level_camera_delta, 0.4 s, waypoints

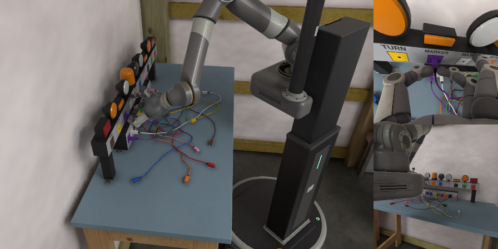R -224 756 1075, -80 54 25, 20 -16 97, 6, tips 0 -17 158, 30 94 176, 0 13 160, -30 95 176. Base. Camera 1778, 0 60 80, 100 0 0

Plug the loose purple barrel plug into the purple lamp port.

R513488499500503498515t500493500i500514493m500508500r500514493 B500500500
